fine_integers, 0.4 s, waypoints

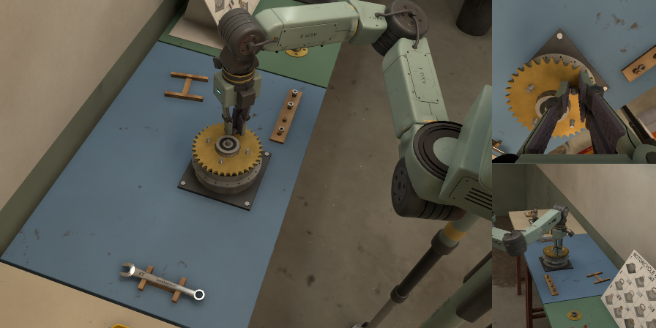R 639 -42 105, 0 0 -100, -54 -84 0, 13. Base. Camera 337 621 903, 23 -57 -79, -89 -46 8
63931,-4230,10492,30131,-8887,-52,1286,0,0,0

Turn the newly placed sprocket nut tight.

63565,-4410,10481,23592,-20796,-28,842,6,3,1
